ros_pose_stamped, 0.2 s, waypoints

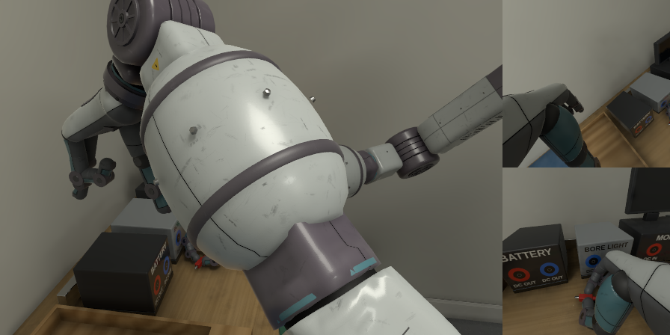R 756 80 4, 13 54 -83, 97 -25 -1, 0, tips 23 43 133, 28 70 136, 9 54 81. L 730 335 334, 0 0 -100, -100 0 0, 83, tips 21 14 152, 22 -126 154, 8 -54 93. Base. Camera 394 717 594, 30 -85 -43, -95 -32 -3
right_pose: {position: {x: 0.7563, y: 0.0801, z: 0.0040}, orientation: {x: -0.758, y: -0.584, z: -0.227, w: 0.181}}
right_gripper: {position: 0.0000}
right_thumb: {thumb_x: 0.0232, thumb_y: 0.0433, thumb_z: 0.1330}
right_index: {index_x: 0.0277, index_y: 0.0697, index_z: 0.1360}
right_middle: {middle_x: 0.0089, middle_y: 0.0536, middle_z: 0.0815}
left_pose: {position: {x: 0.7297, y: 0.3350, z: 0.3335}, orientation: {x: 0.707, y: -0.707, z: 0.000, w: 0.000}}
left_gripper: {position: 0.0832}
left_thumb: {thumb_x: 0.0214, thumb_y: 0.0137, thumb_z: 0.1519}
left_index: {index_x: 0.0218, index_y: -0.1255, index_z: 0.1541}
left_middle: {middle_x: 0.0082, middle_y: -0.0542, middle_z: 0.0934}
base: {forward: 0.0000, left: 0.0000, turn_left: 0.000}

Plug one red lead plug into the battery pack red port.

right_pose: {position: {x: 0.7506, y: 0.0814, z: 0.0258}, orientation: {x: -0.759, y: -0.583, z: -0.228, w: 0.180}}
right_thumb: {thumb_x: 0.0269, thumb_y: 0.0608, thumb_z: 0.1235}
right_index: {index_x: 0.0309, index_y: 0.0522, index_z: 0.1244}
right_middle: {middle_x: 0.0089, middle_y: 0.0546, middle_z: 0.0785}
left_pose: {position: {x: 0.7296, y: 0.3350, z: 0.3339}, orientation: {x: 0.707, y: -0.707, z: 0.000, w: 0.000}}
left_gripper: {position: 0.0834}
left_thumb: {thumb_x: 0.0213, thumb_y: 0.0135, thumb_z: 0.1519}
left_index: {index_x: 0.0216, index_y: -0.1295, index_z: 0.1525}
left_middle: {middle_x: 0.0082, middle_y: -0.0542, middle_z: 0.0933}
base: {forward: 0.0001, left: 0.0000, turn_left: 0.000}
